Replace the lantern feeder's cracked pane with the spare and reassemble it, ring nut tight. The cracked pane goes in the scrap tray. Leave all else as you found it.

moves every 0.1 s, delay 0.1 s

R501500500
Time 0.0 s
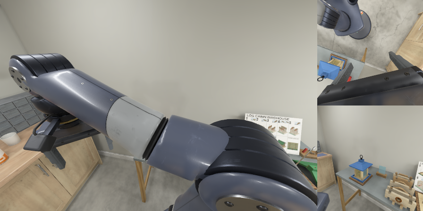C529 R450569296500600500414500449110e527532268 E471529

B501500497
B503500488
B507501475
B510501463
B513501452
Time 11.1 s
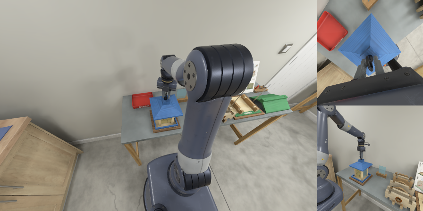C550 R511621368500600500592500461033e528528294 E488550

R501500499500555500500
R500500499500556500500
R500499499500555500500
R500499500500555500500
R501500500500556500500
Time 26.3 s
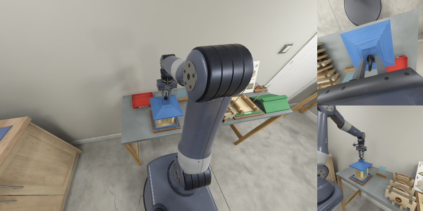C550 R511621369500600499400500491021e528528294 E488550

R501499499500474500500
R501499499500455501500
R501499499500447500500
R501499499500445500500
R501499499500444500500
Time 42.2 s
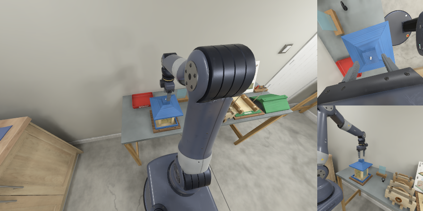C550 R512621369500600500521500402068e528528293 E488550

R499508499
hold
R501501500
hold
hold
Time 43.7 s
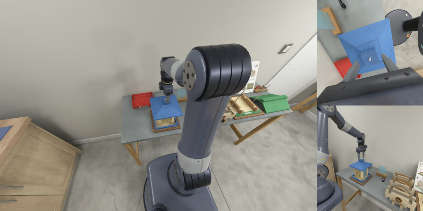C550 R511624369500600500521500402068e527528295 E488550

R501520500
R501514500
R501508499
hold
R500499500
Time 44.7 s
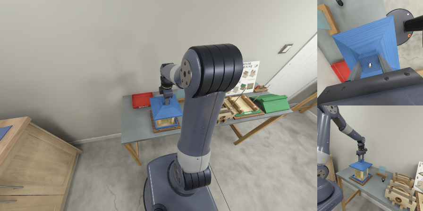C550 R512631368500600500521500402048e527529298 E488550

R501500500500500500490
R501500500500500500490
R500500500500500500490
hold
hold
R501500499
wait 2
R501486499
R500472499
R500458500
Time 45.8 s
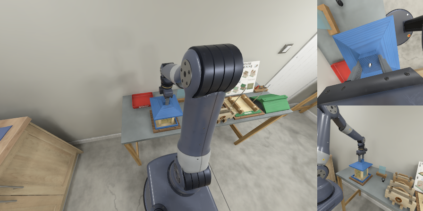C550 R512628368500600499521499402048e527529295 E488550

R498451500
R491455498
R482465496
R471476494
R461486492
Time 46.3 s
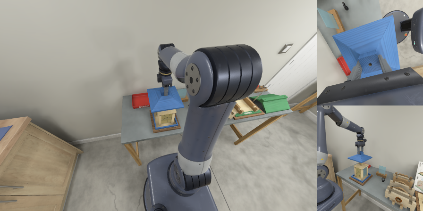C550 R506606367501600500521500402048e527527289 E488550

R454495491
R450499490
R449501490
R449503490
R449508490
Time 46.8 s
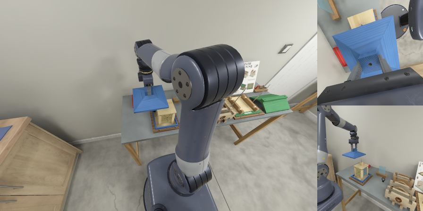C550 R480605362501600500521499402048e519528291 E488550

R451514490
R458524491
R466533493
R478542495
R487548497
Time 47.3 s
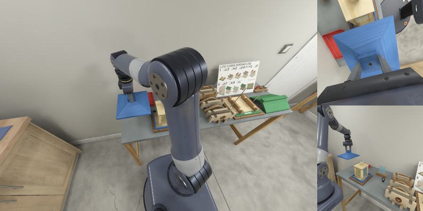C550 R457617357501600500521499402048e508533297 E488550

R495552498
R500551499
R502552499
R502552500
R502551500
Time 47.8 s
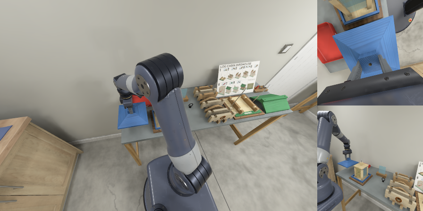C550 R454647356501600499521499402048e499540306 E488550

R502550499
R502544499
R501535499
R501523499
R501513499
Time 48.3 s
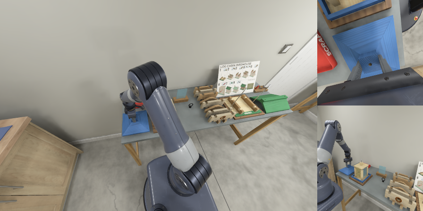C550 R454671356501600499521499402048e491550315 E488550

R501505499
R502502499500500501518
hold
hold
hold
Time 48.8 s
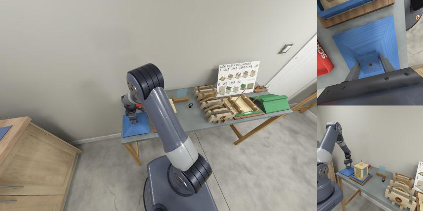C550 R454674356500600500521500402065e491551316 E488550

hold
hold
R501486500
R501471500500500500484
R501457499
R502450499
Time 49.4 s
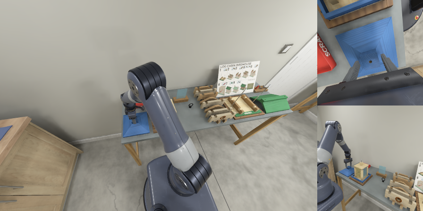C550 R454665356500600499521500402056e495545311 E488550

R506447500
R510447502
R517449503
R523452504
R531457505
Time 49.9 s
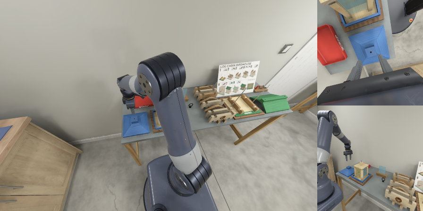C550 R460637358500600500521500402050e507534301 E488550

R538463507
R544470508
R548477508
R551483509
R553488509
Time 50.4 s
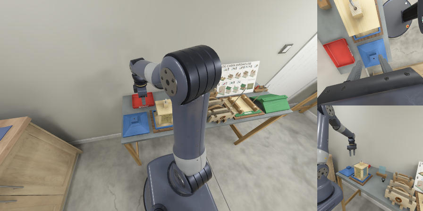C550 R481620362499600500521500402050e520529294 E488550

R552492510
R551495509501500499500
R543501507
R533508506
R521519504
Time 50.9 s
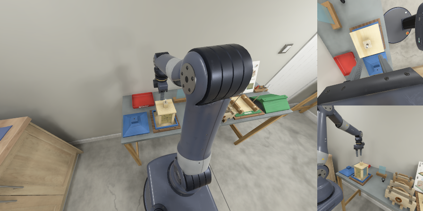C550 R507618367499600500521500402050e527528292 E488550

R513526502
R506523500
R502517500
R500508500
R500503499
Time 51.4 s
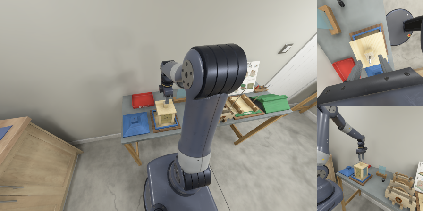C550 R511629369500600500521500402050e527529297 E488550

hold
hold
hold
R501509500
R501517499
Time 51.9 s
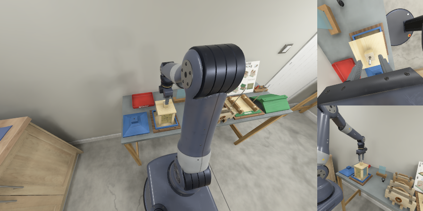C550 R511631369500600500521500402050e527529298 E488550

R501521499
R500520499
R500517499
R501511500
hold
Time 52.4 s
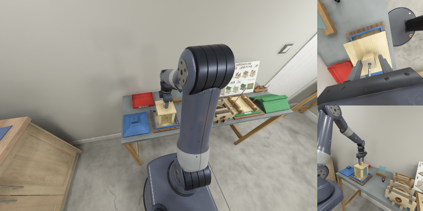C550 R511641368500600500521500402050e526531302 E488550

R501501499
hold
R500499499500500500460
R500499500500500500460
R500500500500500500460
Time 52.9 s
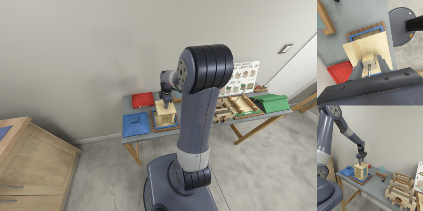C550 R511641368500600500521500402035e526531303 E488550

R501500499500500500465
hold
hold
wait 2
R501486500
R501471500
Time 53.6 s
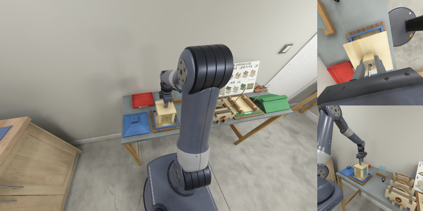C550 R511640368500600500521500402030e526531301 E488550

R500457499
R500450499
R501448500
R503455500
R509467499
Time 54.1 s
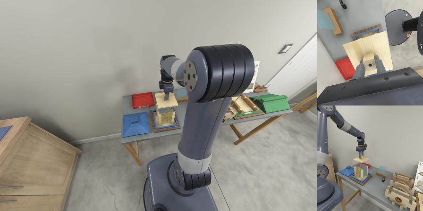C550 R512616368500600500521500402030e528527291 E488550

R516480499
R528492500
R539502501
R547508500
R551511500
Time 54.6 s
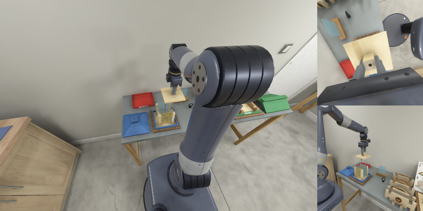C550 R526610369500600500521500402030e532526289 E488550

R553513500
R553516500
R550523499
R545530500
R537537500
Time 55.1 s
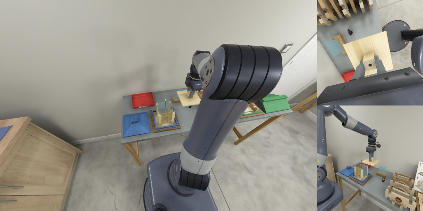C550 R553620369499600500521500402030e539528295 E488550

R530544500
R521549499
R513552499
R506553500
R501554500
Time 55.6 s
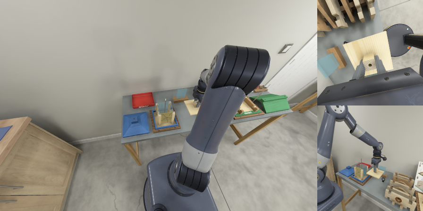C550 R566645370500600500521500402030e547535309 E488550

R500555499
R499552499
R499545499500500500500
R499538499
R500526499
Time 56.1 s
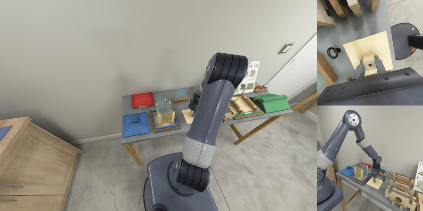C550 R566673370500600500521500402030e552547324 E488550

R500516499
R500507499
R500502499500500500518
hold
hold
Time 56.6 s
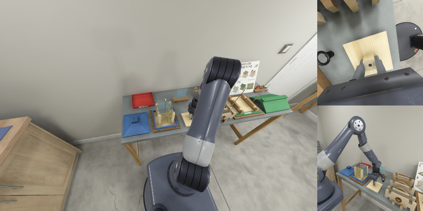C550 R566680370500600500521500402035e553550327 E488550

hold
hold
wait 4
R499499499
hold
hold
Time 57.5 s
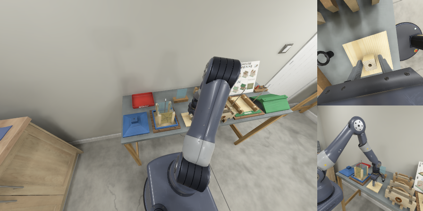C550 R566680370500600500521500402048e553550327 E488550

R500500500
R500498500
R500487499
R500475499500500500478
R500473499
R500476499
R501472499500500498500
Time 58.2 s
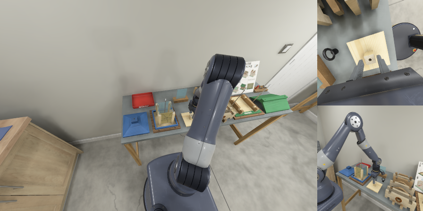C550 R566671370500600500521500402032e551544321 E488550

R500464498501500497500
R496456495501500496500
R492449494501500495500
R483449492501500494500
R473454491501500494500
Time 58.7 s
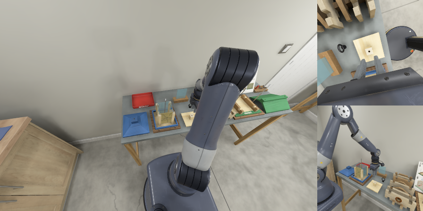C550 R563648368507600502521500402026e542532304 E488550

R464463490501500493500
R457472489501500492500
R452482488501500492500
R450488489501500493500
R449493489501500494500
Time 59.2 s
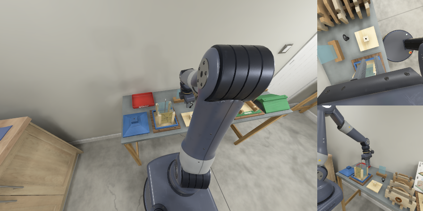C550 R541632362522597505521500402026e531527289 E488550

R448496489501500494500
R452500490501500494500
R459505492501500495500
R469515495500500497500
R480523498500500499500
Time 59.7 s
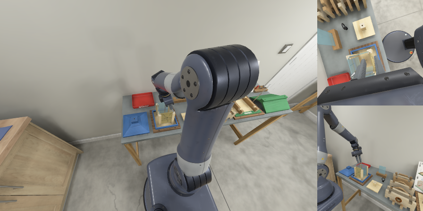C550 R516632356533594507521500402026e523527290 E488550

R490522500
R497516500
R500509500
R501504500
hold
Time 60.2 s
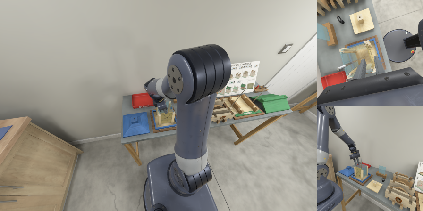C550 R512641356533594507521500402026e520529295 E488550

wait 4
R501500500
hold
hold
hold
R501509499
R501519499
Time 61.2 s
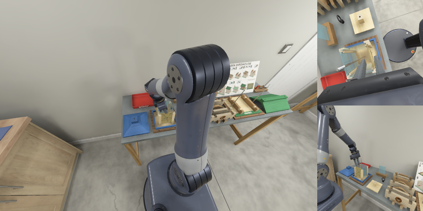C550 R512643356533594507521500402026e519530296 E488550

R501523500
R502522500
R502517499
R501511499
R500506499
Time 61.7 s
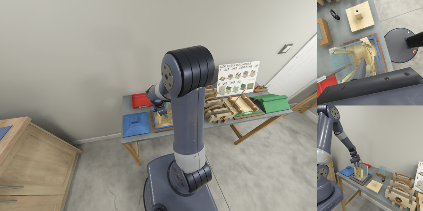C550 R513653356533594507521500402026e516533303 E488550

hold
hold
R501499500500500500474
hold
hold
hold
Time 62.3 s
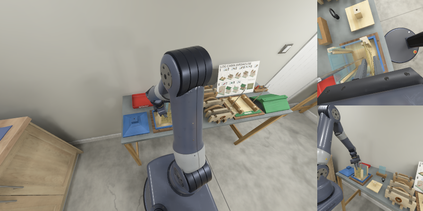C550 R513653356533594507521500402011e516533304 E488550

hold
hold
hold
hold
R501490499
R501478499
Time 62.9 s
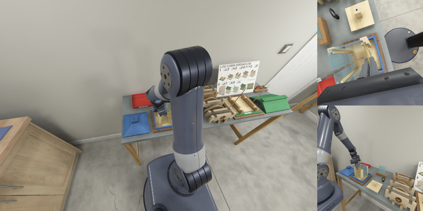C550 R513652356533594507521500402003e517533302 E488550

R501464500
R501454500
R501450500
R501447500
R500450500
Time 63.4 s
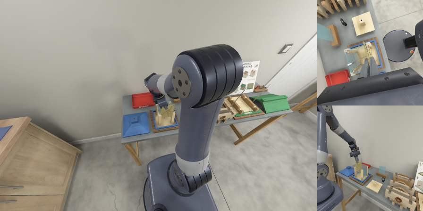C550 R513628356533594507521500402003e523527288 E488550

R499453500
R494462499
R487473497
R476484496501500500500
R467494495503500500500
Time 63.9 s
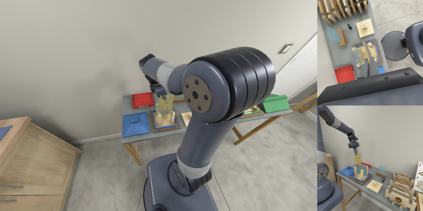C550 R506610355533594508521501402003e525525281 E488550

R457500495503500500500
R451503497503500501500
R453507506504500502500
R459511516506500502500
R467514529508500502500
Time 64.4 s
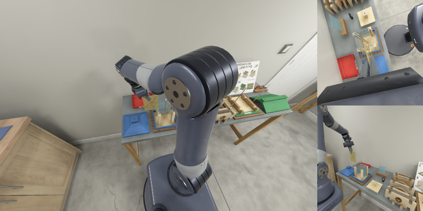C550 R482612356532593515521509403003e515528288 E488550

R473516539511500503500
R481518546511500503500
R487518548511500502500
R489518550511500502500
R489518551511499502500
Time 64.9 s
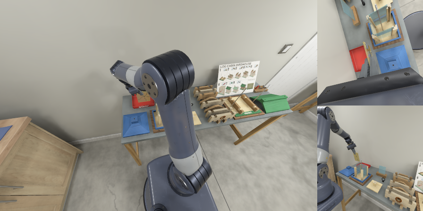C550 R471622380529590532519528406003e504536302 E488550

R490518551511499502500
R490518550511500503500
R490519550511500503500
R491520547511499502500
R492526541510499502500
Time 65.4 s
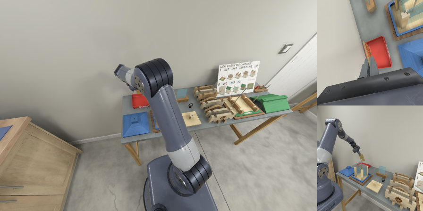C550 R463633407525584549518546413003e496549317 E488550

R495531532509500502500
R498534520508500501500
R500533510506500501500
R501526504504500501500
R501516502503499501500
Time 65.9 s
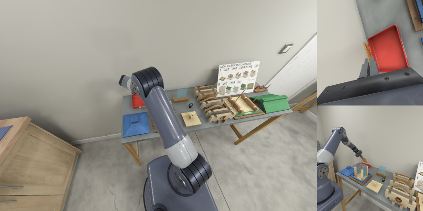C550 R461650417523578559517556419003e491559325 E488550

R502508500
hold
hold
hold
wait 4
R501507500
